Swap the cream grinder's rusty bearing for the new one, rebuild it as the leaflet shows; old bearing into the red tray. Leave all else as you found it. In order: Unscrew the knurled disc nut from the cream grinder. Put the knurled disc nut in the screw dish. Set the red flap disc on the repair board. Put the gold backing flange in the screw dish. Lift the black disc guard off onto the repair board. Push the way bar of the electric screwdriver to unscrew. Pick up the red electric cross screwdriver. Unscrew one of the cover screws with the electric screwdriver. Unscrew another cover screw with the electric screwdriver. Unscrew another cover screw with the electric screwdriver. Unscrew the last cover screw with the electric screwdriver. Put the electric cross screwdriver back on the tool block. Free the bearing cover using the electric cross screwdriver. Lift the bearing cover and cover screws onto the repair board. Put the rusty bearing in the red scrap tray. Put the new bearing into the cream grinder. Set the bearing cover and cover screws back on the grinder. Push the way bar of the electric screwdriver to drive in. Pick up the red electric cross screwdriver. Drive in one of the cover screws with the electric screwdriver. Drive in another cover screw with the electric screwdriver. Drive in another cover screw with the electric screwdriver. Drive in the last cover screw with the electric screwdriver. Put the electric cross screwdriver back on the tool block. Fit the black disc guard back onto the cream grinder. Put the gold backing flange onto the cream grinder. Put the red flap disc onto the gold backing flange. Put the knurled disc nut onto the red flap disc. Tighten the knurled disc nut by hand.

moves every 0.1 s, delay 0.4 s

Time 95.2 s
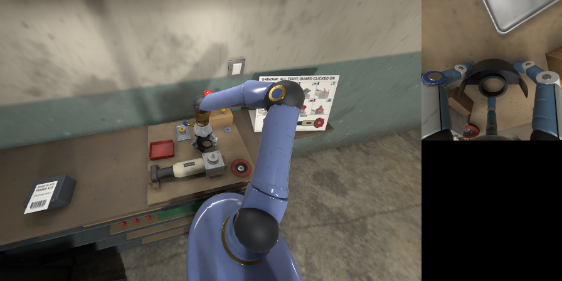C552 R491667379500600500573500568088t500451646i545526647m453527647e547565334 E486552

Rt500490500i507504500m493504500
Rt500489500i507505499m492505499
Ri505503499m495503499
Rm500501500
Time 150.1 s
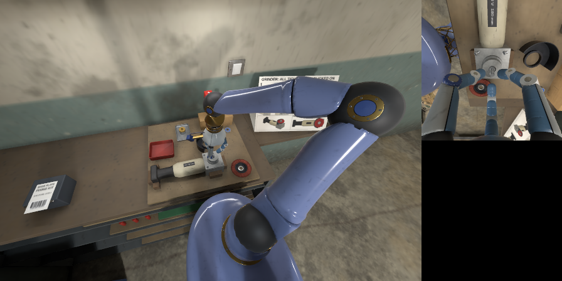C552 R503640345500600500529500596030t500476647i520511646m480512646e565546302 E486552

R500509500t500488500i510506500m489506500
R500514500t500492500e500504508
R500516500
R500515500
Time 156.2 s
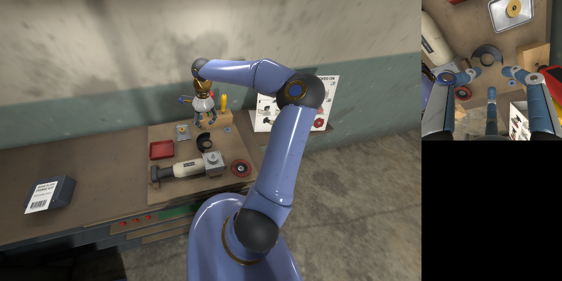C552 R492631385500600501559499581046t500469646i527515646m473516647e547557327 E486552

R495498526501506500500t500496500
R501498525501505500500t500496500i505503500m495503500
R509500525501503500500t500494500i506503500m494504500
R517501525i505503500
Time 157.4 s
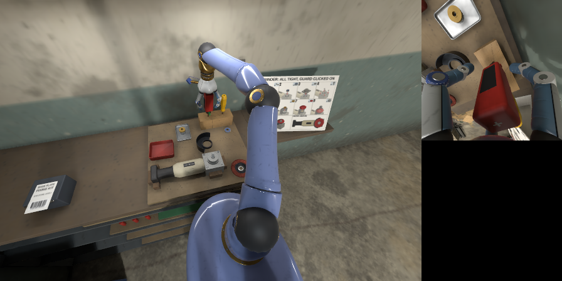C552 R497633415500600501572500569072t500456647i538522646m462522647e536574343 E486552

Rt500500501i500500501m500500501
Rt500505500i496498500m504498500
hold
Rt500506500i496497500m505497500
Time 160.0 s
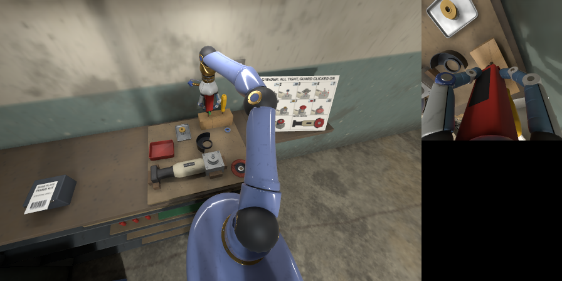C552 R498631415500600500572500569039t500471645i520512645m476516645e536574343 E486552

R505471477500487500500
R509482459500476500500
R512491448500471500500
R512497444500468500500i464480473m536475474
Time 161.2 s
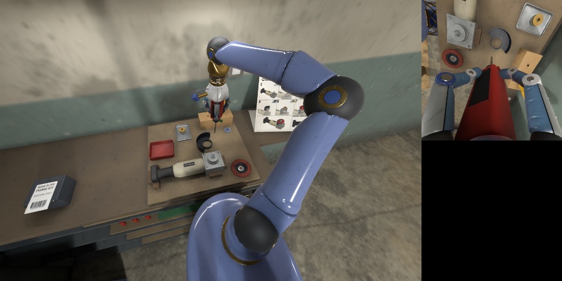C552 R508614370500600501489499599038t500471645i520512645m475515645e562549309 E486552

R510500459499476500500e528515486
R507500470499482500500
R503500483498490500500
hold
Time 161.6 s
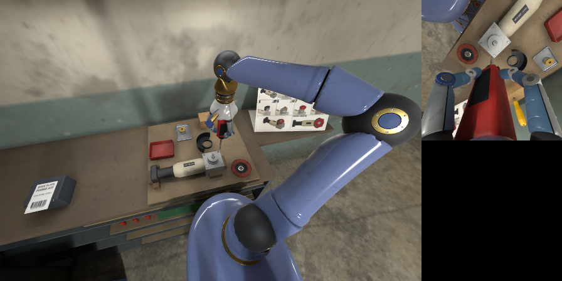C552 R513614345500600501442499581038t500471645i520512645m475515645e576552297 E486552

hold
R500499500
hold
hold
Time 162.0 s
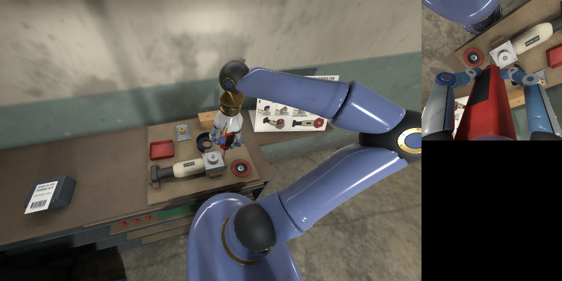C552 R514614339500600500432500573038t500471645i520512645m475515645e582555294 E486552

hold
R499508500
R498517501
R498516501
R499510500e502504503
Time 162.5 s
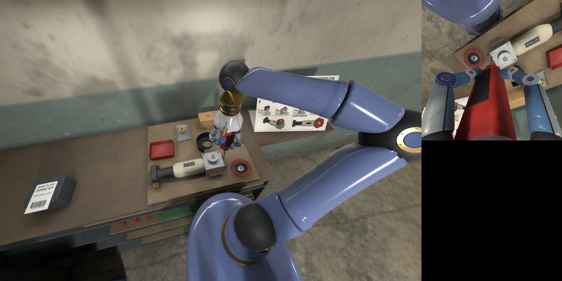C552 R514614339500600500432500573038t500471645i520512645m475515645e582555294 E486552

R500508499
R501507500
R500506500i466479474
R500507500
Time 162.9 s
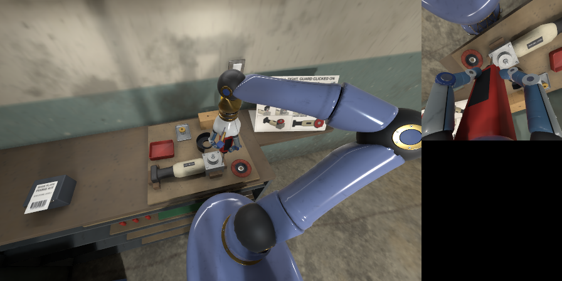C552 R513621339500600500432500573038t500471645i520512645m475515645e582555296 E486552

Ri468479475m538477473
Ri472477475m542482474
hold
hold
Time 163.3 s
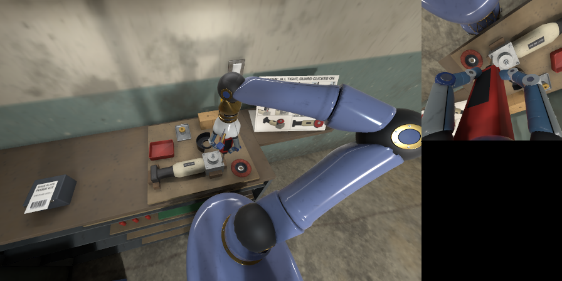C552 R513622340500600500433500574039t500471645i512516643m468510645e582555296 E486552

Ri478474478
hold
hold
hold
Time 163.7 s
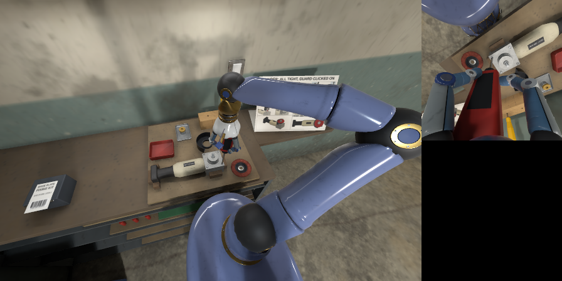C552 R513622339500600498434501575040t500472645i507518642m464507645e582555296 E486552

hold
hold
hold
hold
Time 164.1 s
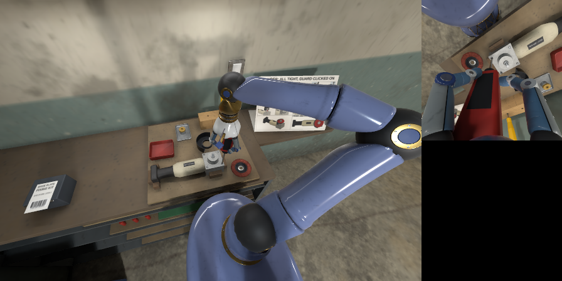C552 R513622339499600498434501576040t500472645i507518642m464507645e582555296 E486552

R501506502
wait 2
R501503502
R501500502
R501498502
R501496503
R500495505
R500494508
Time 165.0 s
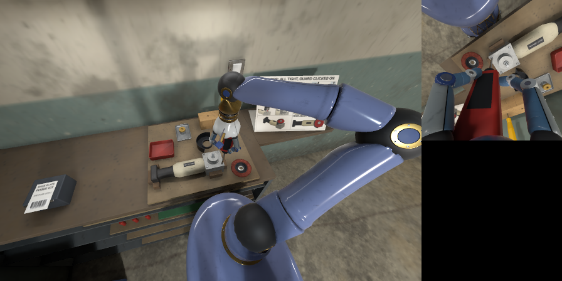C552 R513621339499600498434501575040t500472645i507518642m464507645e582555296 E486552

R498489514503496499500
R495485519504498499500i477476476m547484473e491495508
R492484527504506498500i474477475m544481474e483491511
R490484538503516498500e473486514
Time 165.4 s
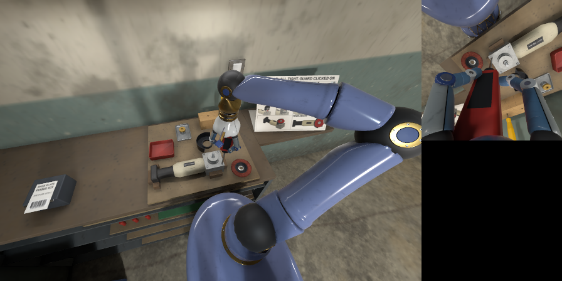C552 R513621340500600497434502575039t500471645i508516643m465508645e581555297 E486552

R489490547501528499500e465486518
R489496552501538500500i473478475m543480474e463490522
R489498555501542500500e464496527
R489498555502543501500i472479475m543479474e466503531
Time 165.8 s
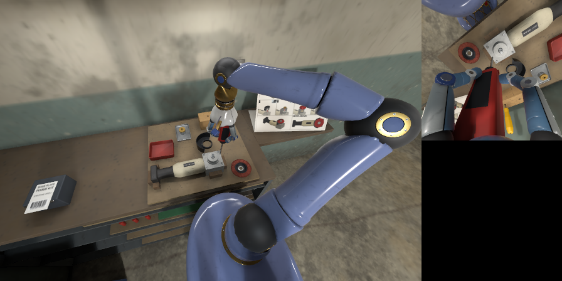C552 R510615352502600501442501581039t500471645i510515643m467510646e573551302 E486552

R489499555502543500500
R490499555501543500500
R490499555501542500500
R490501554502540499500i473479475m543479474
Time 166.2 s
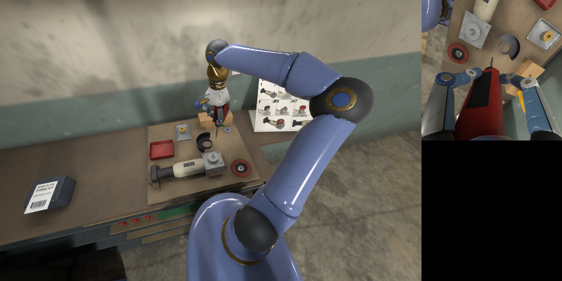C552 R505614378502600499505501600039t500471645i510516643m466510646e558550314 E486552

R491503550502531499500
R492504545502520500500
R494504536501512500500i472480475m542478474
R495504526501508500500
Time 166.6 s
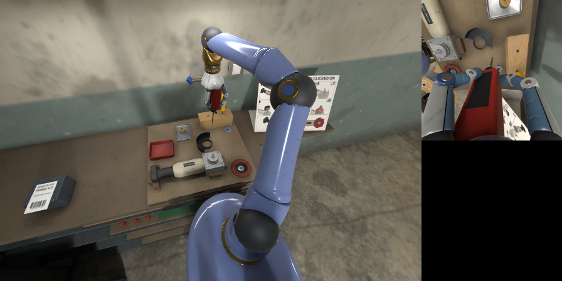C552 R502614399502600497556501583039t500472645i510516643m466510646e543559331 E486552

R497503514
hold
hold
hold
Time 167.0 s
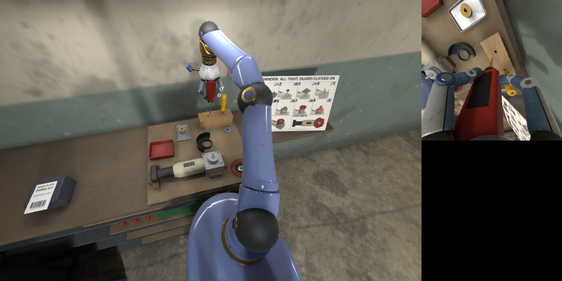C552 R499616415501600497573501568039t500471645i509517643m465509646e528573342 E486552

Rt501530485i473481476m543478474
R500498500500501500500
hold
hold
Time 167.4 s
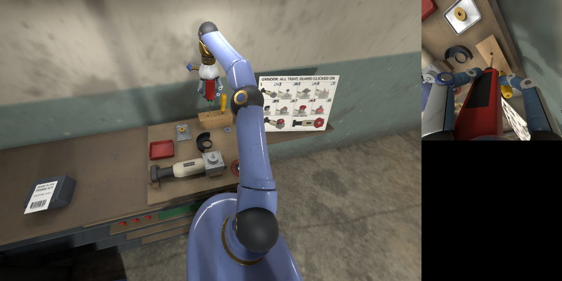C552 R499616415502600498573500568039t500471645i508517643m465508646e526574343 E486552

hold
R498500500499496500500
R496500501498492500500e489514507
R494501501498491499500e489522510
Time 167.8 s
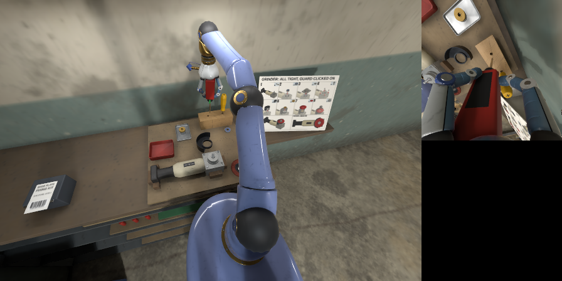C552 R499616416502600498574500567040t500471645i507517642m464507645e526574343 E486552

R498502501498493500500e493521509
R500501500499495500500e497514505
R500500499500497500500
hold
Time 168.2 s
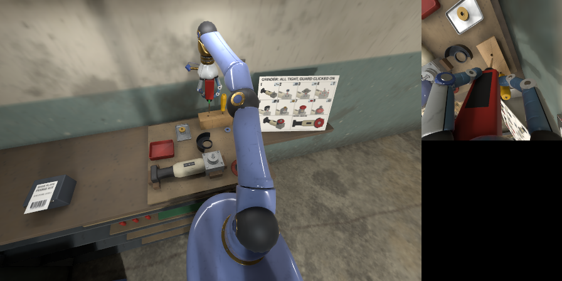C552 R497617416502600496566502575040t500471645i507517642m464507645e523579345 E486552

hold
hold
hold
hold
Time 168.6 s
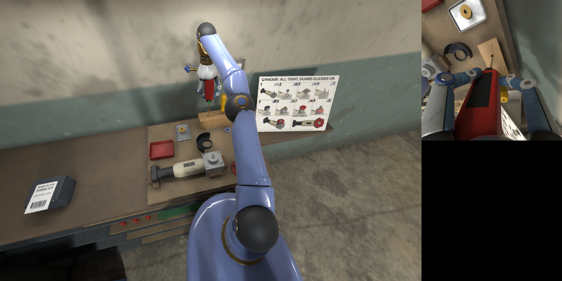C552 R497617416501600496564502577040t500471645i507517642m464507645e523583347 E486552

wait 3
Rt501530485i475481477m544478473
hold
R500501499499500500500
R500503500
R500504500
R500504500
R500504500
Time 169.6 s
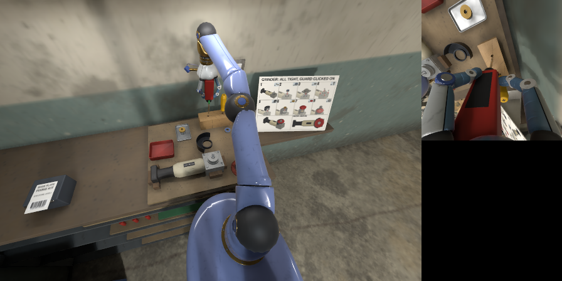C552 R497618416501600495564503577040t500471645i506517642m464507645e522583347 E486552

R500504500
R500505499
R501505499499500500500
R500504499
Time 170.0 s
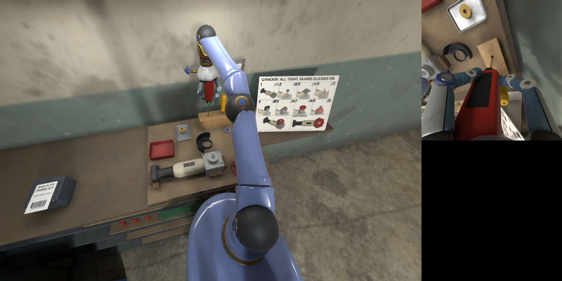C552 R497620416502600495564503577040t500471645i506517642m464507645e523584348 E486552

R499504500
R500504500
R501505499e508499498
R501505499e508499498
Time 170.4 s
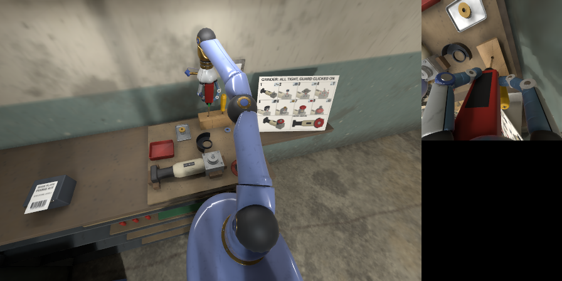C552 R497623416502600494563504577040t500471645i506517642m464507645e525585348 E486552

R501507500e505500499
R500499501e497501499
Re496502500
hold
